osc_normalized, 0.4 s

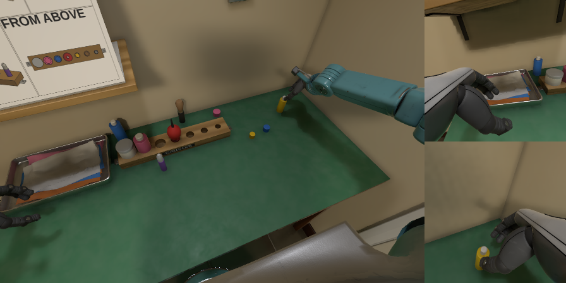R 611 -523 859, 38 27 -88, 58 -82 0, 43, tips 15 18 124, 21 76 125, 4 76 125. L 432 318 908, 22 -46 -86, -94 -35 -5, 54, tips 15 -12 124, 21 -81 126, 4 -82 125. Base. Head -20 53. Camera 135 -26 1365, 57 -21 -80, -34 -94 0

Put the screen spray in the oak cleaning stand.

[0.000, 0.000, 0.000, 0.000, 0.000, 0.000, 0.10, 0.000, 0.000, 0.000, 0.000, 0.000, 0.000, 0.000, 0.000, 0.000, 0.264, -0.500, 0.084, -0.058, -0.194, -0.165, -0.13, 0.000, 0.000, 0.000, 0.000, 0.000, 0.000, 0.000, 0.000, 0.000, 0.000, 0.000, 0.000, 0.000, 0.000]
